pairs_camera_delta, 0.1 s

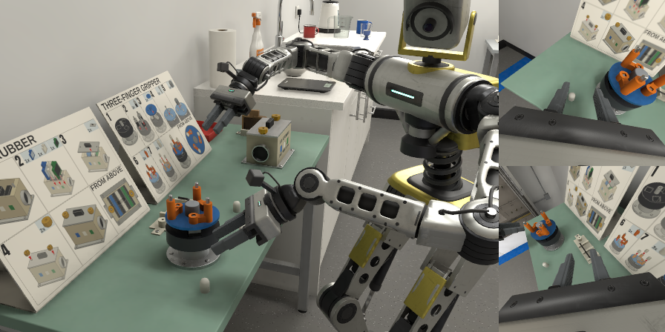R -96 -101 1253, -54 77 -35, -75 -26 60, 30. L -57 142 929, -84 50 20, -2 -40 92, 45. Base. Camera 603, 1 -92 -39

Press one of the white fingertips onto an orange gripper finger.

R: position x=+0 y=+0 z=+0 | L: position x=-6 y=+35 z=+4 rotation rx=-0.1 ry=+0.1 rz=+0.1 | base forward=+0 left=+0 turn_left=+0.0
